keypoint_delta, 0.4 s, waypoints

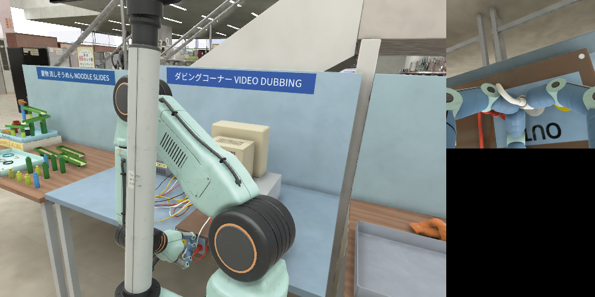R -90 581 739, 48 63 61, -30 -53 79, 6, tips 0 -10 131, 14 6 134, -8 -1 130. Base. Camera 622, 1 29 96, 100 -4 0

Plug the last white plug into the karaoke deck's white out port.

R505500496492488519493493507t500506496i485493490m510500493 B500500500
